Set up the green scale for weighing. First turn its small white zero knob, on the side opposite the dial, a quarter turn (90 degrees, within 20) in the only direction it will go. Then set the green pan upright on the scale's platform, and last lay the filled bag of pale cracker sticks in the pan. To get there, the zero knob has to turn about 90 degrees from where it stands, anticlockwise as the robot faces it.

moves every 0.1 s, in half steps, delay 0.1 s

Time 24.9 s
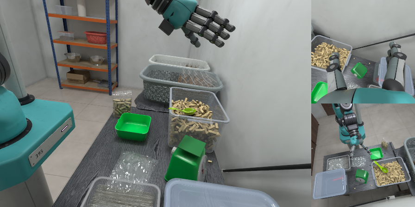C528 R539506356585552502519472406106t500436622i519562623m500562623r481562623

hold
Ri500502499r500502499
Ri500509496r500509496
Ri500512494r500512494
Ri500519488r500519488
Ri500515490r500515490
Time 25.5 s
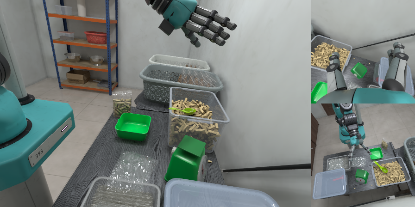C528 R539506356585552502519472406106t500436622i519574617m500562623r481574617

Ri500511492r500511492
Ri500506495r500506495
hold
hold
R493514501504502502500t500501501m500499501
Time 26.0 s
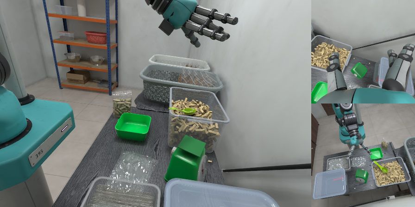C528 R539506356585552502519472406106t500436622i519585609m500562623r481585609

R480534503509506505500t500508503i500499500m500488504r500499500
R468556508512508507500t500502500i500501499m500498500r500501499
R461574508516512509500t500504499m500497499
R458588509519514511500t500505498m500498497
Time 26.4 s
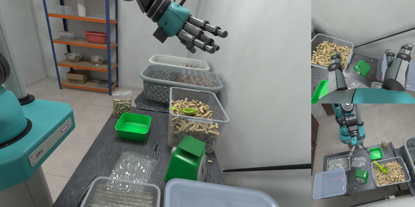C528 R534515356583555502515480403102t500440623i519583611m500557625r481583611

R457594508521516512500t500507499m500499499
R458596506523518513500t500509499m500496499
R461596504524520511500t500509500m500496500
R467600502524522511500t500508500m500492500
